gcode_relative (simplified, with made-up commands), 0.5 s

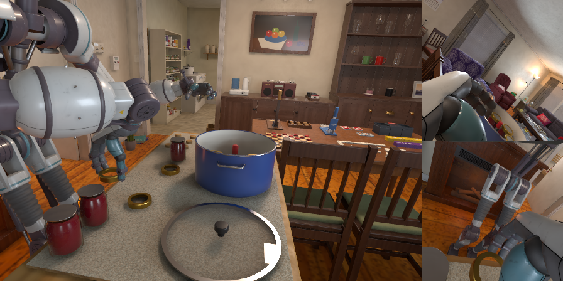R 455 -225 110, 0 0 -100, -91 42 0, 65, tips 21 14 153, 34 99 154, 9 99 154. L 599 332 263, -2 -97 -25, -98 6 -16, 84, tips 21 -5 153, 34 -110 154, 9 -110 154. Base. Camera 838 -847 442, -13 94 -32, 99 15 4

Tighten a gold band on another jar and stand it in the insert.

T1 G91 G1 X-10.4 Y-69.0 Z57.4 A0.3 B0.1 C45.3 S50.5
T2 G91 G1 X0.0 Y0.0 Z0.0 A0.0 B0.0 C0.0 S84.2
